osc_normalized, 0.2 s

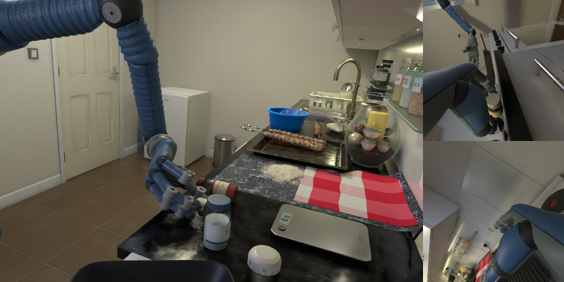R 791 -130 215, 10 99 7, 99 -10 2, 154, tips 26 -17 196, 37 167 199, 7 168 200, -22 168 194. L 701 382 19, 93 -8 -36, 1 98 -19, 63, tips 27 -31 198, 41 -119 199, 11 -119 200, -18 -64 106. Camera 994 -263 401, -37 89 -28, 91 40 8

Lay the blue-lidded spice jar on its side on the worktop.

[0.000, 0.000, 0.000, 0.000, 0.000, 0.000, -1.00, 0.000, 0.000, 0.000, 0.000, 0.000, 0.000, 0.000, 0.000, 0.000, 0.000, 0.000, 0.000, -0.027, -0.002, 0.127, -0.086, 0.057, 0.090, 0.11, 0.000, 0.008, 0.000, 0.000, -0.010, 0.000, 0.000, -0.013, -0.001, 0.000, 0.000, 0.000]
